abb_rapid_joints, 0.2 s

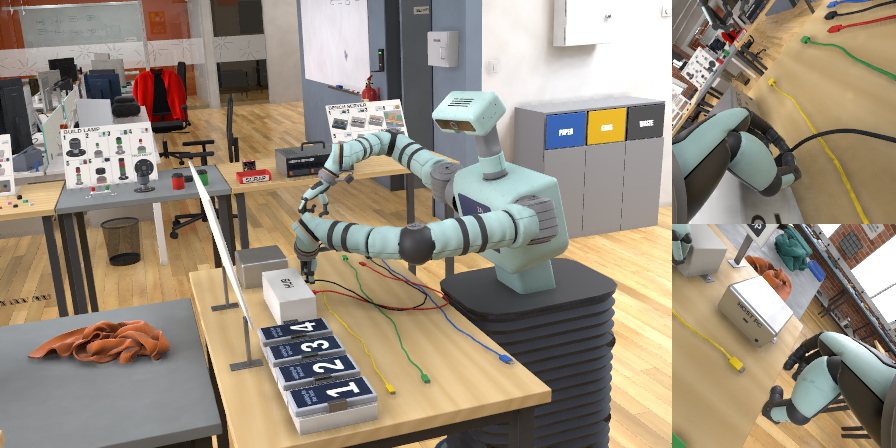R joints 90 103 -65 124 102 -75 71, 500 -330 131, 0 0 -100, 100 0 0, 14, tips 14 21 90, 14 58 91, 5 37 63. L joints 99 27 -71 61 132 -72 -23, 589 -69 31, 0 0 -100, 1 100 0, 0, tips 16 -31 90, 16 -44 91, 5 -37 53. Torso joints 158. Base. Camera 978 1626 696, -26 -93 -28, -96 28 -5
T_ROB_R: MoveAbsJ [90.4,103.4,-65.0,123.7,102.1,-74.8,70.8], vmax, fine, tool0;
T_ROB_R: g_MoveTo 14.0;
T_ROB_R: Set_thumb [14.0,20.8,90.2];
T_ROB_R: Set_index [14.3,58.0,91.2];
T_ROB_R: Set_middle [5.3,36.7,62.7];
T_ROB_L: MoveAbsJ [98.9,27.4,-70.8,60.8,131.6,-72.3,-23.1], vmax, fine, tool0;
T_ROB_L: g_MoveTo 0.0;
T_ROB_L: Set_thumb [15.9,-31.2,90.5];
T_ROB_L: Set_index [15.9,-43.8,91.5];
T_ROB_L: Set_middle [5.2,-37.0,53.2];
Set_torso [158.4];
Set_base [0.0,0.0,0.0];

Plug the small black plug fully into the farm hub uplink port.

T_ROB_R: MoveAbsJ [90.4,103.1,-65.0,123.4,102.0,-74.8,70.7], vmax, fine, tool0;
T_ROB_R: g_MoveTo 14.5;
T_ROB_R: Set_thumb [13.9,20.2,90.1];
T_ROB_R: Set_index [14.3,58.4,91.1];
T_ROB_R: Set_middle [5.3,36.8,62.9];
T_ROB_L: MoveAbsJ [98.9,26.7,-70.5,58.6,132.2,-73.2,-24.2], vmax, fine, tool0;
T_ROB_L: Set_thumb [15.8,-39.3,86.4];
T_ROB_L: Set_index [17.0,-37.0,87.7];
T_ROB_L: Set_middle [5.2,-37.5,52.5];
